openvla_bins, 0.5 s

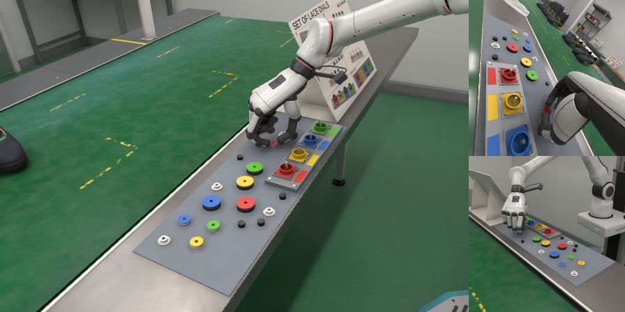R 97 -28 1035, 2 84 54, -96 17 -23, 7, tips 24 44 155, 25 84 156, 9 61 102, -14 57 91, -30 56 82. Camera 551, -6 -84 -55

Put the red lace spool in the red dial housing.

127 121 121 128 131 130 0 128 129 128 128 128 128 128 128 125 128 129 125 128 129 126
